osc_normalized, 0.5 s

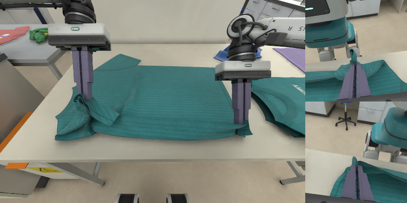R 336 -257 883, -73 -2 -68, -2 100 0, 4. L 362 174 960, -69 -1 -72, -2 100 0, 4. Base. Head 0 49. Camera 148 0 1179, 66 0 -75, 0 -100 0

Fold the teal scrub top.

[0.112, -0.002, -0.028, 0.000, 0.000, 0.000, 0.99, 0.303, 0.005, -0.129, -0.006, -0.086, 0.006, 0.99, 0.000, 0.000, 0.000, 0.000, 0.000]
